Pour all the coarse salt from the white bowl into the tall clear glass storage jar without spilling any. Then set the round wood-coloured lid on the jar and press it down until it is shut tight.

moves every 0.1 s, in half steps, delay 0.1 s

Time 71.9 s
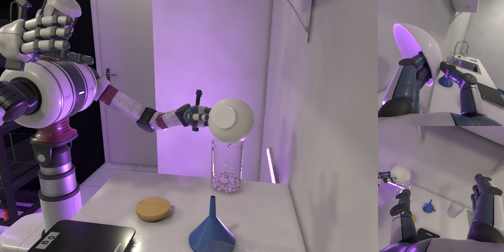C517 R441506408600509501505460408126t500425645i523574647m500574647r477574647e332559391 L515563480530477407405486473000t500505642i523484647m500490646r477486645e451599593

L503500507486500504500e484520487
L503500507488500503500i500520491r500511496e487516490
L503500507489500505500e485520485
L502498506487500505500e482520482
L500500506486500504500
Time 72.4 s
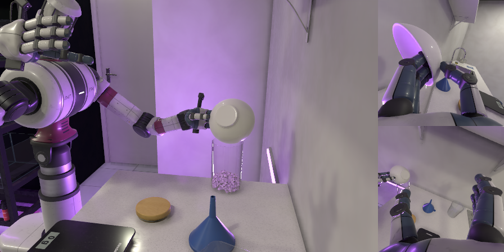C517 R441506408600509501505460408126t500425645i523574647m500574647r477574647e332559391 L516563482531469410406478476000t500505642i523484647m500490646r477486645e447604590

L500500506486500504500
L502500506487500505500
L504500505489500505500e492510490
L502500506490500502500
L502500506494500500500
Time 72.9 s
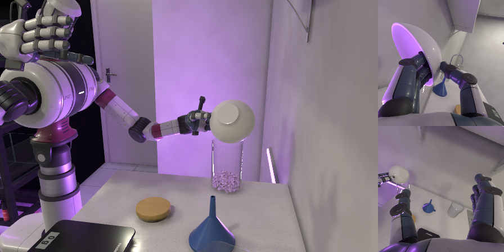C517 R441506408600509501505460408126t500425645i523574647m500574647r477574647e332559391 L517563483532462413407471478000t500505642i523484647m500490646r477486645e443608587

L499498503496502500500
hold
hold
hold
L498492496503500497500e512488514
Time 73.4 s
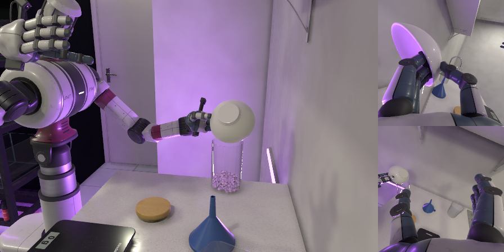C517 R441505408600509501505460408126t500425645i523574647m500574647r477574647e332559391 L517563484532460414407469480000t500505642i523484647m500490646r477486645e443608586

L497486493508500494500e525474529
L496480491516498491500e538456540
L492480486521498489500e545442546
L489478483529500486500e554422551
L488482481532500482500
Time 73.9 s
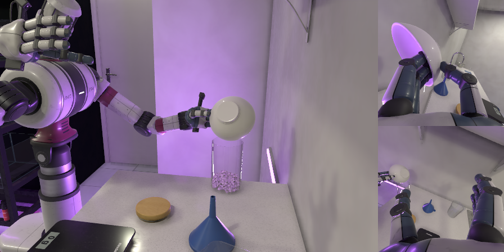C517 R441505408600509501505460408126t500425645i523574647m500574647r477574647e332559391 L516560481530469410406478475000t500505642i523484647m500490646r477486645e453595596

L490486480534498482500
L489492479535498481500
L487494479536496483500
L487498479536496483500
L489498483534496482500
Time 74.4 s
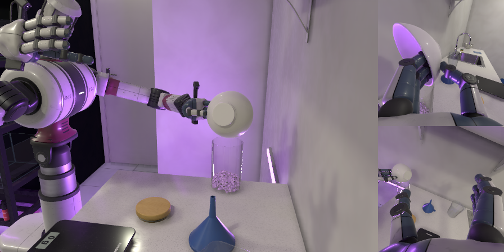C517 R441505408600509501505460408126t500425645i523574647m500574647r477574647e332559391 L513558475530494405405502470000t500505642i523484647m500490646r477486645e466560604

L487500484534496482500
L483500490534500482500
L480500498534504482500
L473502507532510482500
L468502516529516481500
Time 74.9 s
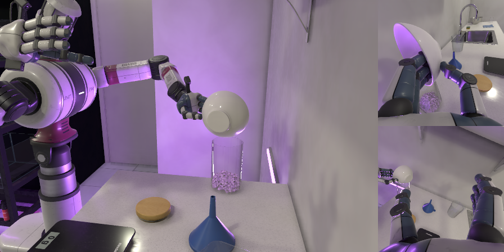C517 R441506408600509501505460408126t500425645i523574647m500574647r477574647e332559391 L508559473530517406407526475000t500505642i523484647m500490646r477486645e465528601

L464504522527520482500
L464504524527522482500
L464506524526522480500
L464506524524524479500
L464508524524524479500
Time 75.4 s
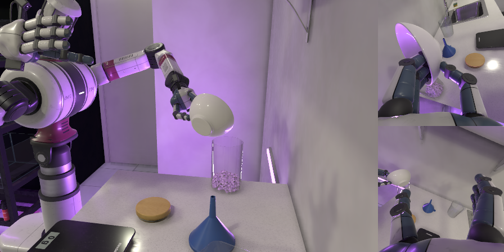C517 R441506408600509501505460408126t500425645i523574647m500574647r477574647e332559391 L499562479518537409410544501000t500505642i523484647m500490646r477486645e462520605

L466508523521522478500
L468510522520522476500
L470512521520522476500
L470514521520522476500
L469514519520522474500
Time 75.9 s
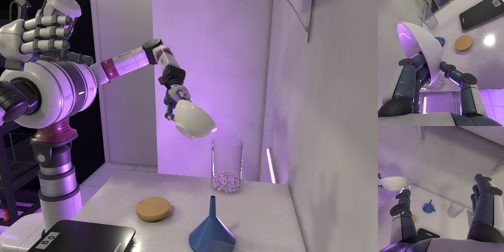C517 R441505408600509501505460408126t500425645i523574647m500574647r477574647e332559391 L490565485509552415424559528000t500504642i523484647m500490647r477485646e460515608

L472516520520522474500
L473518518517522473500
L473520518515522474500
L473522518514522472500
L475524517514522470500r500514494
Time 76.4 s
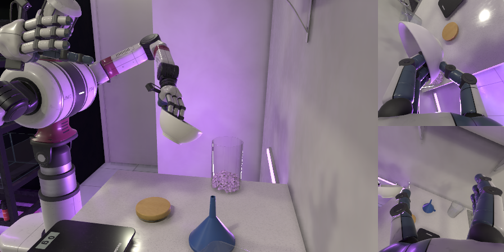C517 R441506408600509501505460408126t500425645i523574647m500574647r477574647e332559391 L482571490506564423447567552000t500504642i523485647m500490647r477485646e458510608

L476526516514522470500
L476532514512522471500e493484494
L476536514512522471500
L475540513509520470500
L476544510508520468500
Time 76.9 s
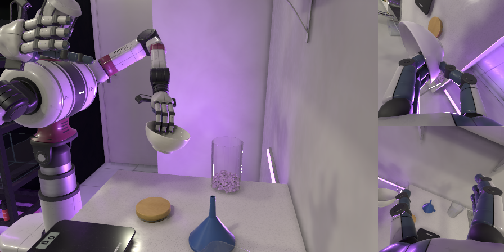C517 R441505408600509501505460408126t500425645i523574647m500574647r477574647e332559391 L476580494510571430479570568000t500504642i523485647m500490647r477485646e455503604

L474552506508520473500
L475558508506520478500e425406347
L481562512504516479500e429442341
L488568512502514480500e457488366
L490572508501512487500e489520401
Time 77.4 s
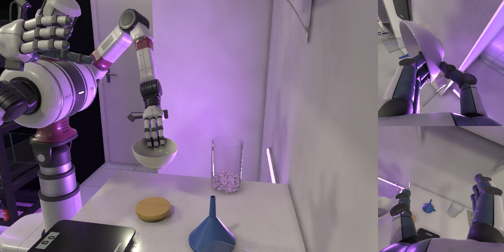C517 R441506407600509501505460408126t500425645i523574647m500574647r477574647e332559391 L470595497514572432507568573000t500504642i523485647m500490647r477484646e440487570

L491566504500508494500e507532434
L492552501498506496500e514534460
L494536502e512526476
L498520501e507516486
L498512501e506510493
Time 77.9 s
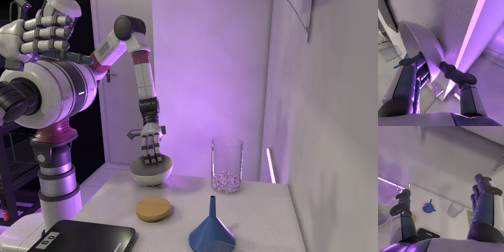C517 R441505408600509501505460408126t500425645i523574647m500574647r477574647e332559391 L469609498514571431515567573000t500504642i523485647m500490647r477484646e442494559

L498506501e503506497
Le501502497
hold
hold
hold
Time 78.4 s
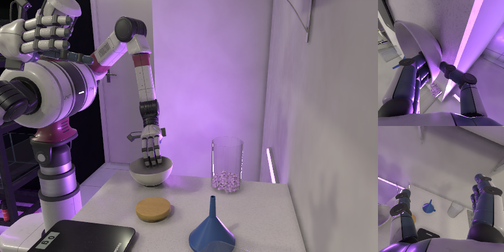C517 R441505408600509501505460408126t500425645i523574647m500574647r477574647e332559391 L469610498514571431515567572000t500504642i523485647m500490647r477485646e443494559

L499502498503500501500t500483491i500513495m500513495r500511496
Lt500495498i500504499m500504499r500503499
Lt500501500i500499500m500499500r500499500
Lt500502500i500498500m500498500r500498500
Lt500503500i500497500m500497500r500496500
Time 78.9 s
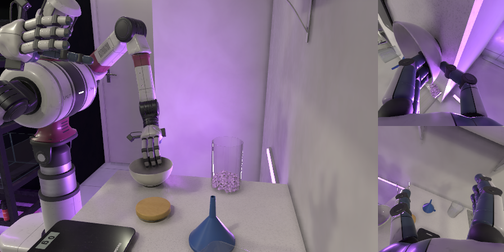C517 R441505408600509501505460408126t500425645i523574647m500574647r477574647e332559391 L468611498513572432514567573000t500506643i523483647m500488647r477484646e443494559

Lt500505500i500496500m500495500r500495500
Lt500518501i500489499m500487499r500487500
Lt500527501i500486499m500483499r500484500
Lt500520501i500490499r500489500
Lt500511501m500492500r500497500
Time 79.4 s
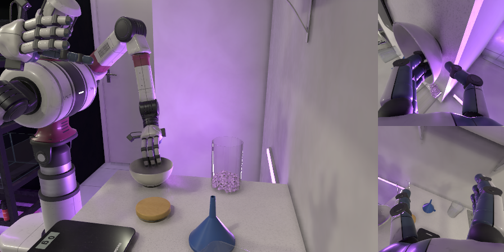C517 R441505408600509501505460408126t500425645i523574647m500574647r477574647e332559391 L468611497513572432514567573033t500526644i523471647m500474646r477469647e443494559

Li500499500
hold
R500502500 Lt500501500
R503512503500498504500 L501496502
R509526507501494508500 L502490504
R518546512501490513500 L500478506
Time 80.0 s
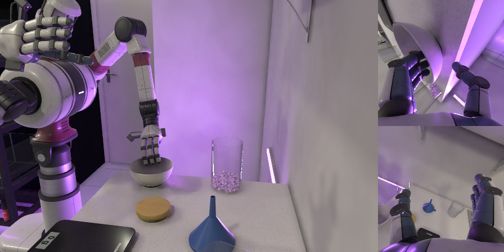C517 R441507408599511502506460408126t500425645i523574647m500574647r477574647e332559391 L469610498513572432514567573045t500532645i523469646m500469646r477469647e442494560

R522564517499488518500 L501466513
R529582523499484524500 L502450521
R532592526501482528500 L504438531
R535596527501480528500 L502432547
R535598527501480528500 L502430562e477458605
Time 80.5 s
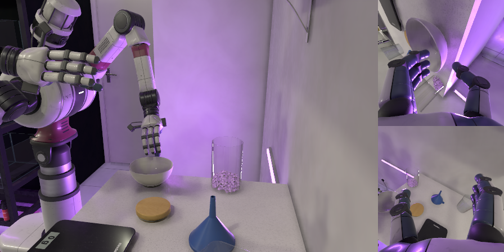C517 R449528414594530515526464410126t500425645i523574647m500574647r477574647e333558391 L469598503514572432514567573045t500533645i523469646m500469646r477469647e439484575

R534598525501480528500 L505436578e473464613
R534598525500480530500 L510444587e465468599
R535598527500482530500 L519454592e457470568
R535598527499482529500 L526462593
R534598525501480528500 L529472585
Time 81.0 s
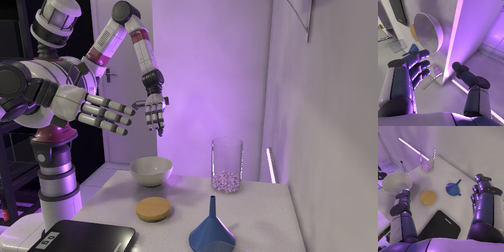C517 R458554421579553531550475417126t500425645i523574647m500574647r477574647e340552388 L472583525514571431515567573045t500533645i523469646m500469646r477469647e429475596

R534596525501480528500 L530478572501500502500
R537598526499482529500 L526486552
R537598526499482529500 L516492534
R534596525500482526500 L509498516
R531588522501484523500
